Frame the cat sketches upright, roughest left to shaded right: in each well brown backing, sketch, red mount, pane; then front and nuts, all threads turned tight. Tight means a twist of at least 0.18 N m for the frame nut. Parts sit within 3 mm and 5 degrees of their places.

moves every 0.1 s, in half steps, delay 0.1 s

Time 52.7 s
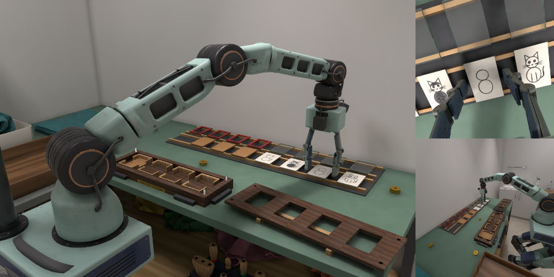C519 R583615511499600499579500439070e509530468

R500500500500500500480
hold
hold
hold
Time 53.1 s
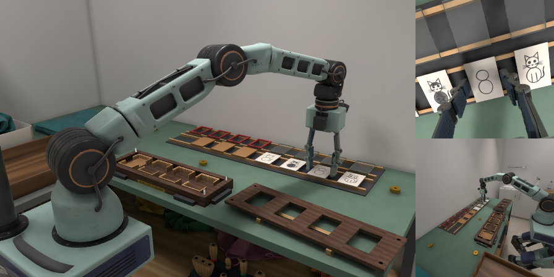C519 R583615511499600499579500439056e509530468

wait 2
R498496499500500500492
R496478500
R488458502
R460448507
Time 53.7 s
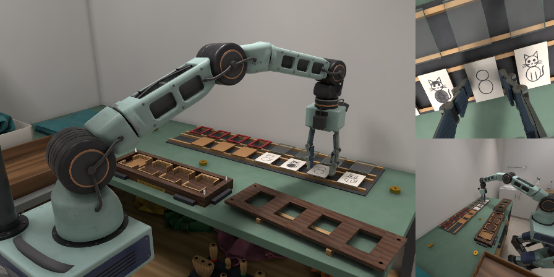C519 R583613511499600499579500439055e508528468

R427450513
R404462518
R394478516
R391492517e428434502
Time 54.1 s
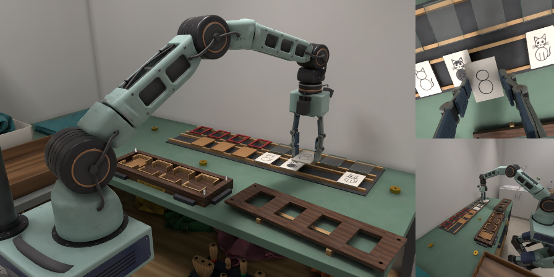C519 R569603514500600499579500439055e497512467

R393498518
R393500518
R392498515
R391500517
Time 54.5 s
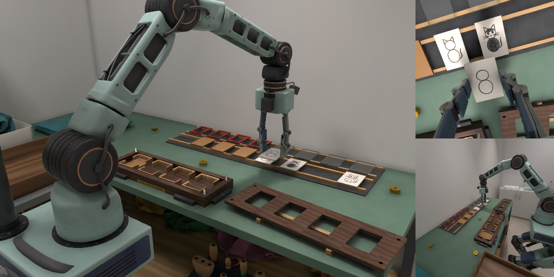C519 R545602518500600499579499438055e482499467

R393500518
R393500518
R391498517
R393500518
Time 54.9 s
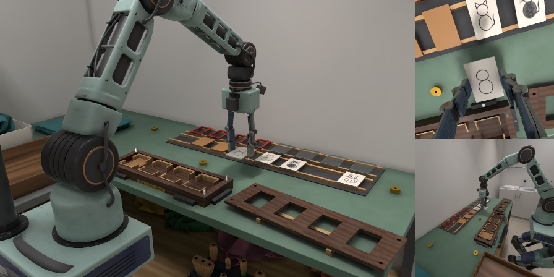C519 R521602521500600499579499438055e469491464

R393500518
R391500517
R391500517
R393500518502500501500
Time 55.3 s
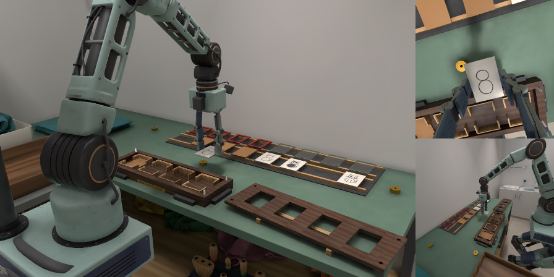C519 R497602525500600499579499438055e458486462

R393500518
R391500517
R393500518
R393500518
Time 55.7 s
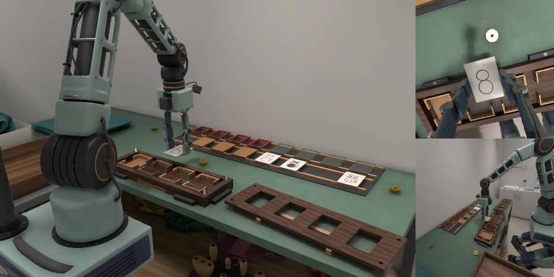C519 R473602529501600500579500438055e450483460

R391500517
R395506517
R407516515
R435528510
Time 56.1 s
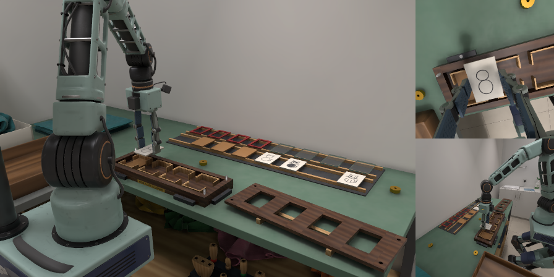C519 R450602533501600500579499438055e443483461

R470532505
R491522501501500503500
R498508499
hold
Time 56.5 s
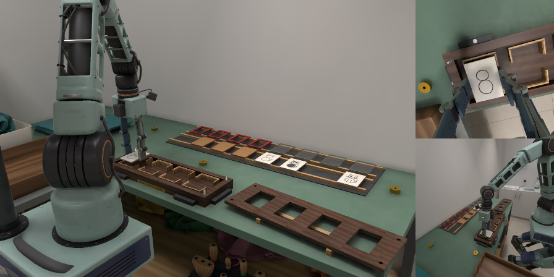C519 R441608535500600500579500438055e440485464

hold
hold
R501504503
R501508503498500499500
R499510502
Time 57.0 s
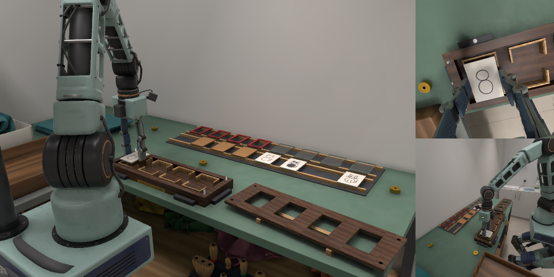C519 R441608535500600500579500438055e440485465

R500510500
R500512500
R500512500
R500510500
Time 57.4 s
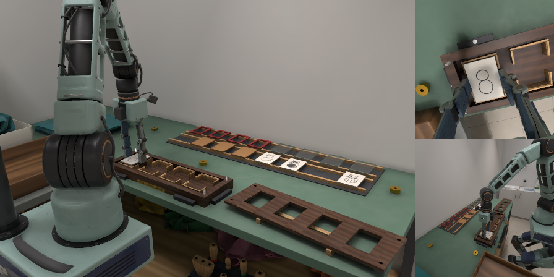C519 R441611535500600499579499438055e440486466

R500510500
R500510500
R500508500
R500506500
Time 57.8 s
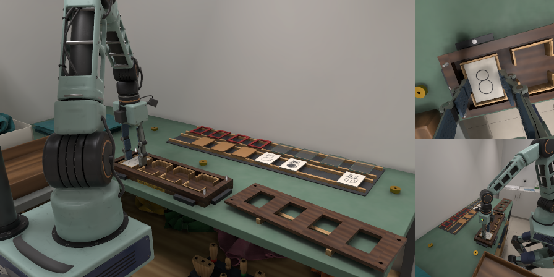C519 R441613535500600499579499438055e440487468

hold
hold
hold
R500500500499500502510
R500498500500500500507
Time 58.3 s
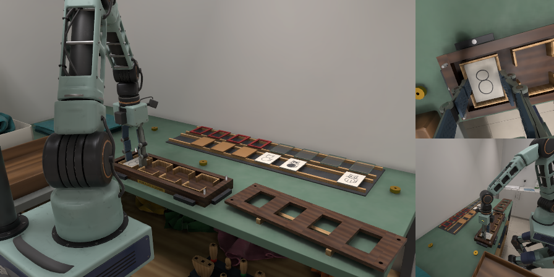C519 R441614535500600499579499438055e440487468

R500498500500500500500
hold
R500490500
R500470500
